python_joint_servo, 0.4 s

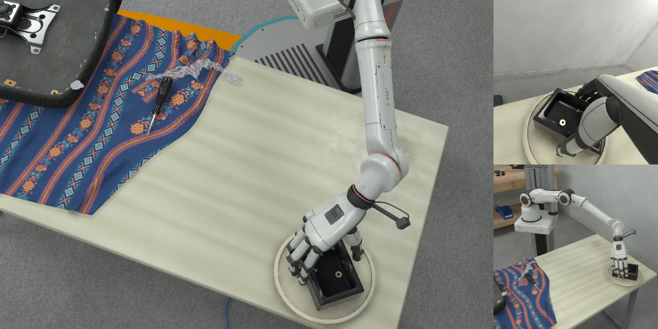R joints -72 72 43 150 -56 -59, 429 794 60, 2 30 -96, 100 -5 0, 126, tips 22 -7 177, 30 141 178, 6 141 178, -18 142 172, -38 138 150. Torso joints 513. Camera 899 1139 1563, -24 -39 -89, -91 42 6
arm.servo_j([-1.254, 1.248, 0.748, 2.626, -0.976, -1.036])
arm.gripper.move(0.126)
arm.move_thumb(0.022, -0.007, 0.177)
arm.move_index(0.030, 0.141, 0.178)
arm.move_middle(0.006, 0.141, 0.178)
arm.move_ring(-0.018, 0.142, 0.172)
arm.move_little(-0.038, 0.138, 0.150)
torso.move(0.513)

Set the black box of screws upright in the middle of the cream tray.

arm.servo_j([-1.251, 1.160, 0.823, 2.638, -0.984, -1.049])
arm.gripper.move(0.136)
arm.move_thumb(0.021, -0.014, 0.175)
arm.move_index(0.030, 0.147, 0.177)
arm.move_middle(0.006, 0.147, 0.178)
arm.move_ring(-0.018, 0.148, 0.172)
arm.move_little(-0.040, 0.146, 0.147)
